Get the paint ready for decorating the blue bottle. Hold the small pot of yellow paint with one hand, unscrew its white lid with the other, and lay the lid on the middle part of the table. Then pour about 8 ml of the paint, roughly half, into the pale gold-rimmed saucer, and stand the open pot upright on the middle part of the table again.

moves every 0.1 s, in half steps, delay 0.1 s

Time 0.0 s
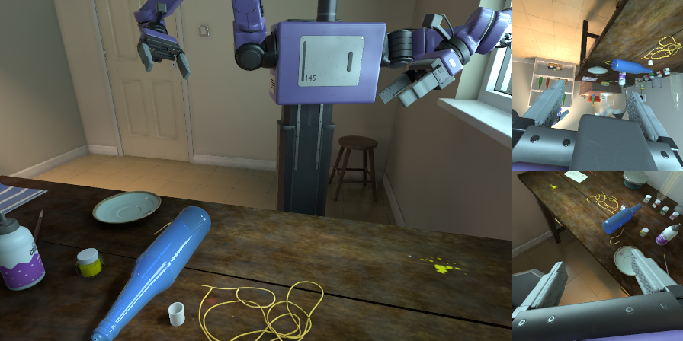C522 R442514458538561431426475438094e488438469 L574526417423563494499490401094e677485478

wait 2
R495504495500502500500
R488510488502504500500e494500499
R477520477504508499500e488502500
R467528466506510499500e482502501
R459538455508514501500e478504499
R454546444508518501500e476504499
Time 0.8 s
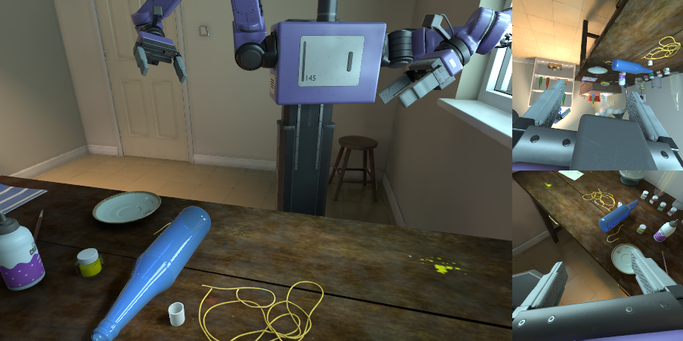C522 R439517455536562430423477440094e486438469 L574526417423563494499490401094e677486478

R448554435510522503500e472506500
R445562425510524503500e466508501
R442568417511524505500e464508499
R442572407511526505500e460510500
R445574399511528506500e460512500
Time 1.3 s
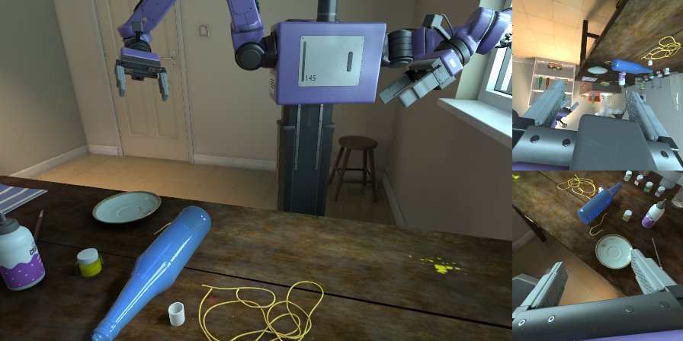C522 R427530439524568431415480451094e477440469 L574526417423563494499490401094e677485478

R452574390509532509500e460512502
R459570385507532509500e458514502
R469566381507534509500e456516502
R478560378505532507500e452520503
R492554374505532505500e448524505
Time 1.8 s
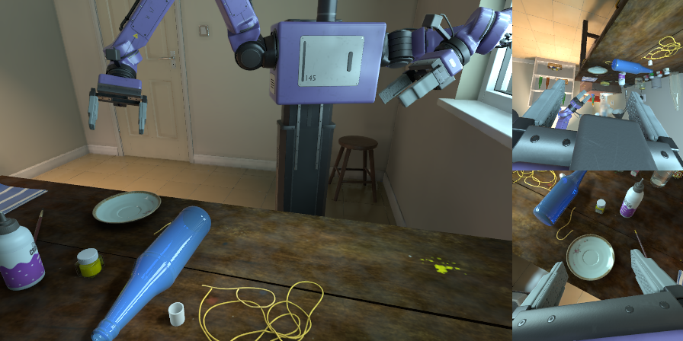C522 R417546414505573432407479470094e467444469 L574526417423563494499490401094e677485478

R506544372501530504500e444528506
R522534372500530502500e440532507
R535524376498528498500e436538507
R543512381499526494500e435544509
R547500390497524490500e433550512
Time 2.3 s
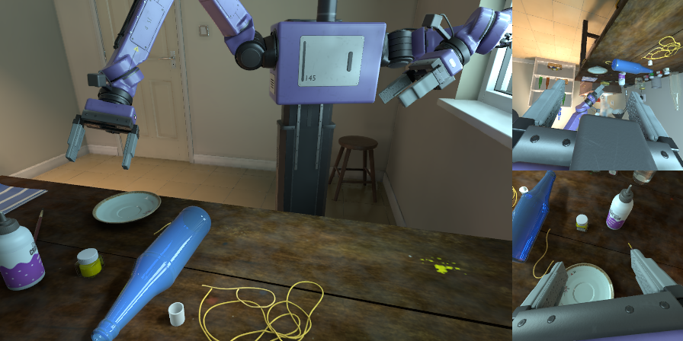C522 R420554387490574433403478491094e454451470 L574526417423563494499490401094e677485478

R545486403498524486500e435552513
R541474417498524484500e439552515
R533466435499522482500e449548513
R525462448499520482500e457544512
R517462461499518482500e464540513
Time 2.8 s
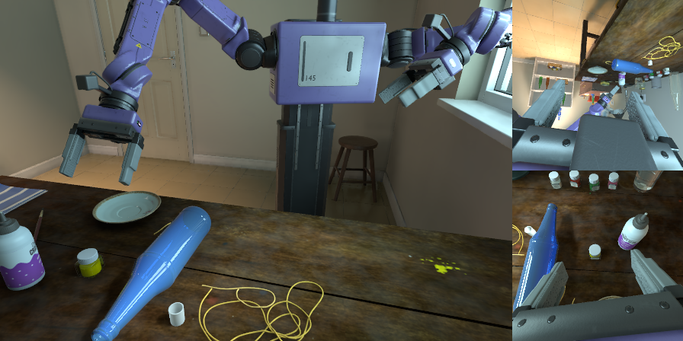C522 R429551368486575435401489508094e442462472 L574526417423563494499490401094e677486478

R512464472500516484500e469534512
R508470483500512488500e477528511
R505476489501508490500e483520508
R501486494e491512505
R499494496499502496500e494508501
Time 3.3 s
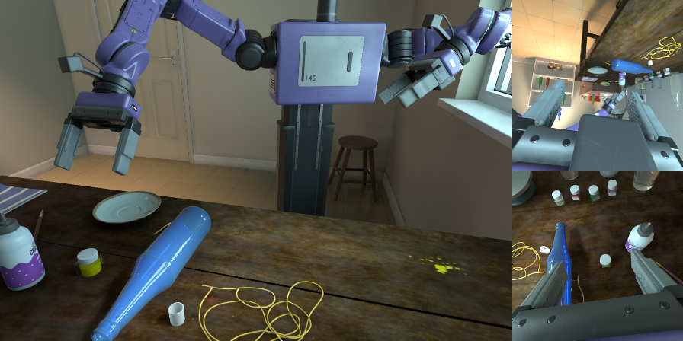C522 R432544363488577437402499518094e437468474 L574526417423563494499490401094e677485478

hold
R502500500
hold
hold
hold
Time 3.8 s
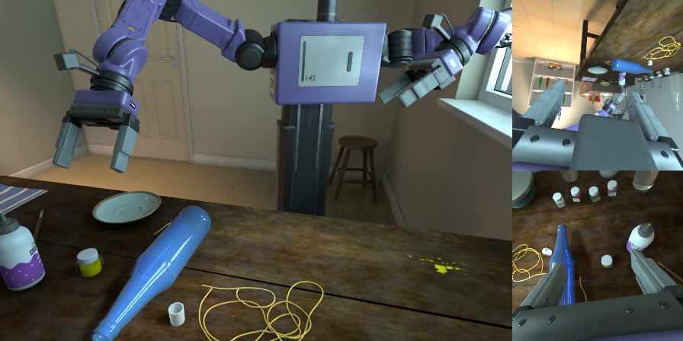C522 R432544363488577437402500518094e437468475 L574526417423563494499490401094e677485478

hold
R499514504498500500464 L502504498498502498460
R497530507 L503510493495504495460
R494564513494500501500 L506522487490510489460
R488588518490500503500 L509532480488514484481
R488612518488500502500 L511540476483516480500
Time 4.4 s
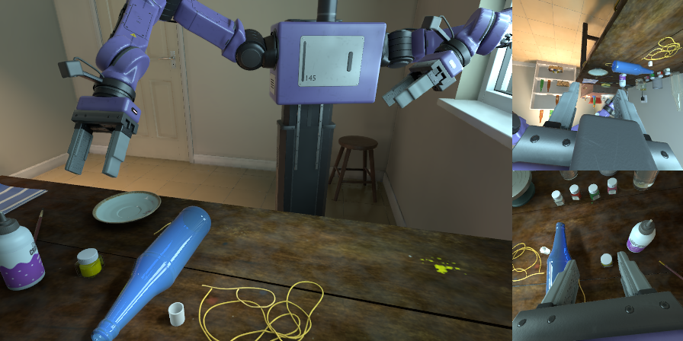C522 R431550364488575435402500519058e437470473 L575528416425566494495486401054e676485476

R492618511488500502500 L511542476483518478500
R492610499488500502500 L511538478485516480500
R488590490486500502500 L509532480488514484500
R486562484488502502500 L506524487490510489500
R490538485492502501500 L505516491493508493500
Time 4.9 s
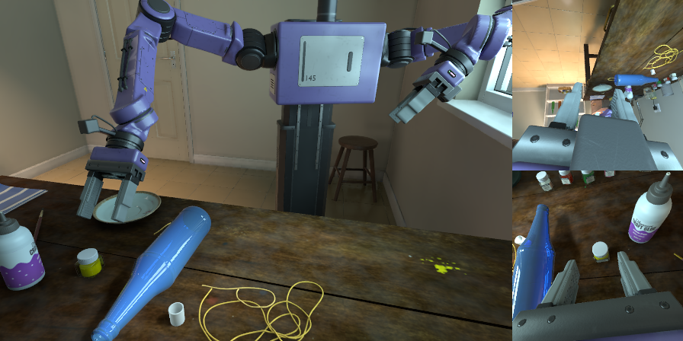C522 R429573364487569429402500518058e431488472 L577536411435575495481477405046e672484472

R494516489 L503508495
hold
hold
hold
R499504496
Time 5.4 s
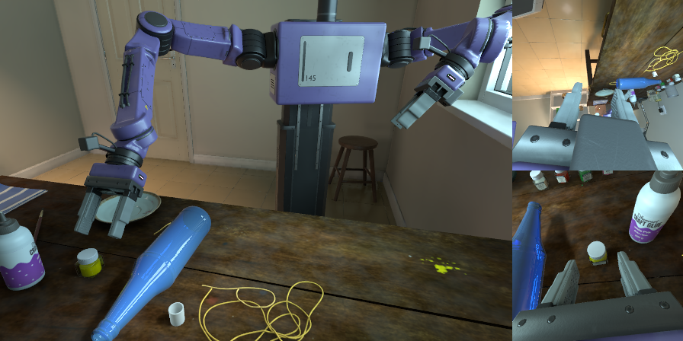C522 R428577363486567427402500519058e431491471 L578538410436577495478475406046e672484471

R499508490
R497520480
R496528472498500500500
R493534467
R493534467498502500500
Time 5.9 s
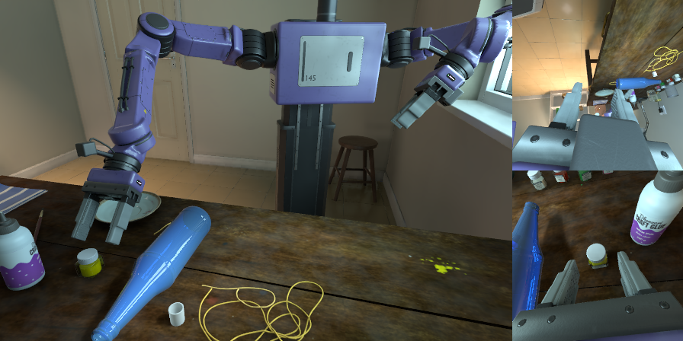C522 R427579360486567427402500519058e433492467 L578538410436577495478475406046e672484471

R494530473
R497526478
R498518486
R499512490
hold
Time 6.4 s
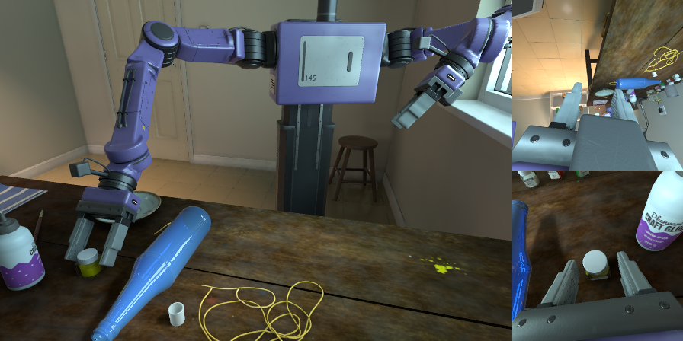C522 R426586354485567427402500520058e437498461 L578538410436577495478475406046e672484471

hold
hold
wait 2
R500500500500500500460
R500500500500500500460
R500500500500500500460
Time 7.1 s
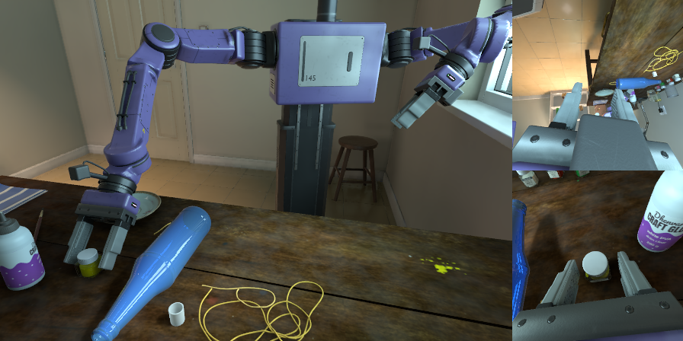C522 R426587354485567427402500520033e437498460 L578538410436577495478476406046e672484471

R500500500500500500467
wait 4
R500484500 L500504498500500498500
R502464500 L501510496497502494500
R506428499500498500500 L503516492495506491500
R514402502 L505522489492510489500
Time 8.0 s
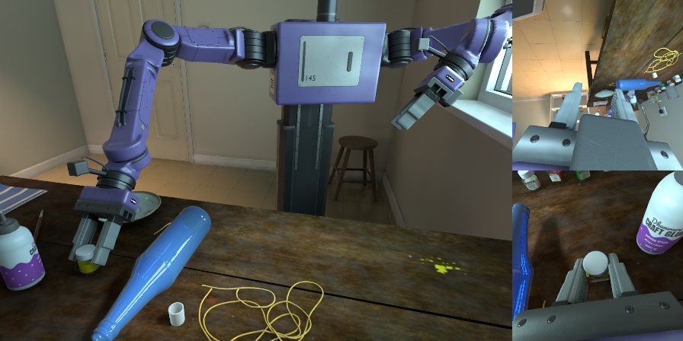C522 R426582354486566427402500519033e437494461 L578539409438578495476475406046e671484470

R538386509500494500500 L506526485492514487500
R563392515500490500500e512402525 L506528485492516487500
R592420523502486500500e506426527 L506528483490516485500
R615450528502482500500e501454524 L502528484490514485500
R632484532502478500500e491488522 L501528482490514485500
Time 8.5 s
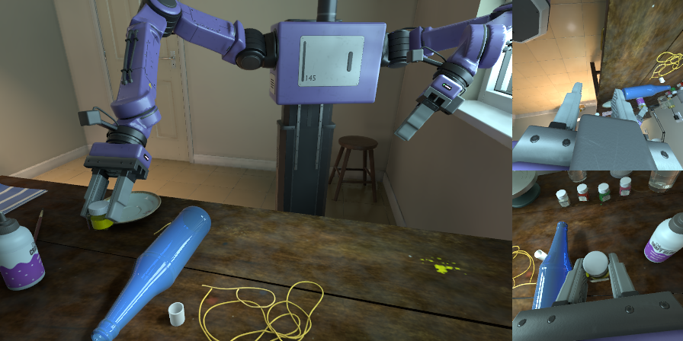C522 R440562357491567426401500512033e438477466 L579545406446584496463472411046e667483466

R638504533500476500500e490506512 L499528482492514485500
R638516533500476500500 L497528482492516485500
R638518533500478500500 L497528482492516485500
R638518533500478498500 L498530484492516485500
R638518535500478498500 L496528484492516487500
